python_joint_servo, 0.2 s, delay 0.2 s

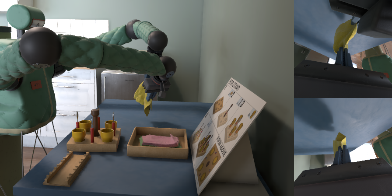R joints 111 36 -112 96 -33 71 94, 737 -43 137, -41 50 -76, -77 -64 -1, 3. L joints 117 20 -107 94 123 -106 19, 711 16 208, -28 32 -90, -76 -65 1, 3. Torso joints 462. Base. Camera 994 -1276 419, -21 95 -22, 98 22 2
right.servo_j([1.944, 0.627, -1.958, 1.678, -0.571, 1.244, 1.648])
right.gripper.move(0.003)
left.servo_j([2.041, 0.357, -1.866, 1.635, 2.140, -1.846, 0.326])
left.gripper.move(0.003)
torso.move(0.462)
base.move(0.000, 0.000, 0.000)

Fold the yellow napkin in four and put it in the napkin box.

right.servo_j([1.947, 0.618, -1.959, 1.667, -0.579, 1.259, 1.636])
right.gripper.move(0.005)
left.servo_j([2.059, 0.354, -1.889, 1.638, 2.153, -1.818, 0.333])
left.gripper.move(0.000)
